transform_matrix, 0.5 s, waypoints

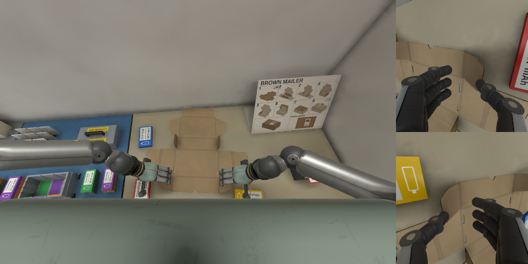R 295 -133 74, 2 46 -89, 3 89 46, 40, tips 0 -32 146, 23 26 147, 0 26 147, -23 26 147. L 303 159 73, -1 -46 -89, 2 89 -46, 41, tips 0 33 146, 23 -25 147, 0 -25 147, -23 -25 147. Base. Head 0 60. Camera 119 1 813, 50 0 -87, 0 -100 0
right matrix: -0.999 0.033 0.022 0.295 0.039 0.886 0.462 -0.133 -0.004 0.462 -0.887 0.074; gripper: 0.040; thumb: 0.000 -0.032 0.146; index: 0.023 0.026 0.147; middle: 0.000 0.026 0.147; ring: -0.023 0.026 0.147
left matrix: -1.000 0.024 -0.006 0.303 0.024 0.890 -0.455 0.159 -0.006 -0.455 -0.890 0.073; gripper: 0.041; thumb: 0.000 0.033 0.146; index: 0.023 -0.025 0.147; middle: 0.000 -0.025 0.147; ring: -0.023 -0.025 0.147
base: 0.000 0.000 0.000
head: 0.001 1.046

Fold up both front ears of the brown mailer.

right matrix: -1.000 0.024 0.017 0.296 0.029 0.879 0.476 -0.115 -0.004 0.476 -0.879 0.086; gripper: 0.025; thumb: 0.000 -0.017 0.143
left matrix: -1.000 0.025 -0.007 0.303 0.025 0.880 -0.475 0.139 -0.005 -0.475 -0.880 0.086; gripper: 0.023; thumb: 0.000 0.015 0.142; index: 0.023 -0.026 0.147; middle: 0.000 -0.026 0.147; ring: -0.023 -0.026 0.147
